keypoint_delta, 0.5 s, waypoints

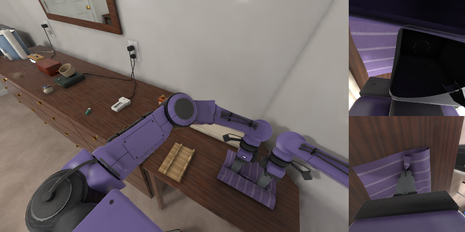R 359 613 220, -18 94 -29, -51 -34 -79, 2. L 268 611 281, -19 94 -28, -52 -34 -78, 2. Base. Camera 630, 0 71 71, 100 0 0

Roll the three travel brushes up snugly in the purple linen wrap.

R481507471481487470487485479 L481507471486486478481487469 B500500500
